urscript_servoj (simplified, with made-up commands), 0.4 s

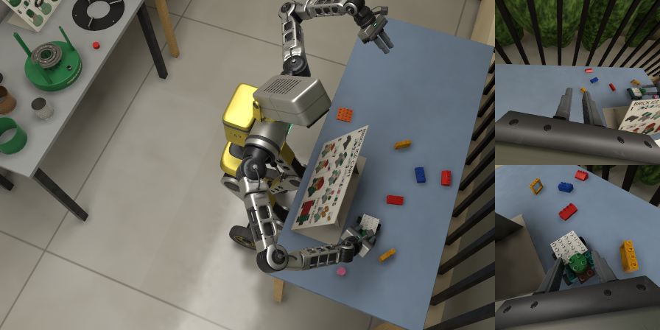R joints 73 57 -101 92 -54 29 -63, 497 -171 80, 29 68 -67, 92 -39 0, 52. L joints 106 118 -70 124 -70 68 -7, 334 436 409, 79 -21 -58, -26 -97 0, 20. Torso joints 387. Base. Camera 359 -819 1914, -20 37 -91, 92 39 -4
right: servoj([1.2776, 0.9866, -1.7698, 1.6002, -0.9436, 0.5111, -1.1032])
right: rq_move(134)
left: servoj([1.8472, 2.0665, -1.2265, 2.1586, -1.2282, 1.1812, -0.1163])
left: rq_move(209)
set_torso([0.387])
set_base([0.000, 0.000, 0.0000])

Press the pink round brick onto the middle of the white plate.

right: servoj([1.3509, 1.0578, -1.7632, 1.6561, -0.9580, 0.5720, -1.0497])
left: servoj([1.8472, 2.0670, -1.2264, 2.1596, -1.2285, 1.1810, -0.1158])
set_base([0.000, 0.000, -0.0001])
